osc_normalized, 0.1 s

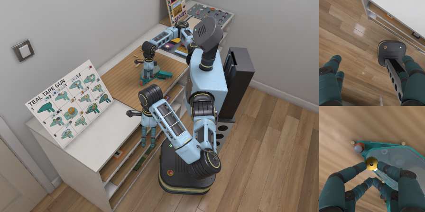R 349 -270 67, -1 0 -100, 7 -100 0, 16, tips 18 -16 130, 19 16 130, -19 6 130, -19 -3 130. L 302 330 274, 0 0 -100, 0 -100 0, 112, tips 19 66 131, 19 -66 131, -19 -66 131, -19 66 131. Base. Camera 278 882 1064, -1 -66 -75, -100 -5 6

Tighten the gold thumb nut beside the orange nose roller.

[0.011, 0.022, 0.000, -0.001, 0.002, -0.346, 0.99, 0.000, 0.000, 0.000, 0.000, 0.000, 0.000, 0.000, 0.000, 0.000, 0.000, 0.000, 0.000, 0.000, 0.000, 0.000, 0.000, 0.000, 0.000, -1.00, 0.000, 0.000, 0.000, 0.000, 0.000, 0.000, 0.000, 0.000, 0.000, 0.000, 0.000, 0.000, 0.000, 0.000, 0.000]
